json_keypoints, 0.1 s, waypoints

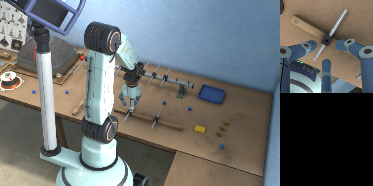R 268 1 798, 0 7 -100, 2 -100 -7, 39, tips 0 -27 146, 24 13 147, -24 14 147. Base. Camera -751 -471 1915, 68 28 -68, 38 -92 0
{"arm": {"points": [267.8, -8.3, 917.2, 267.3, 29.7, 799.7, 268.3, -28.7, 795.4], "thumb": [0.0, -27.2, 146.5], "index": [23.7, 13.3, 146.9], "middle": [-23.6, 13.9, 147.0]}, "base": [0.0, 0.0, 0.000]}

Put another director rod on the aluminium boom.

{"arm": {"points": [270.8, -6.4, 883.1, 271.1, 31.6, 765.5, 271.8, -27.1, 761.3], "thumb": [0.0, -27.5, 145.9], "index": [24.0, 13.9, 147.1], "middle": [-23.5, 13.9, 147.0]}, "base": [0.0, 0.4, 0.001]}
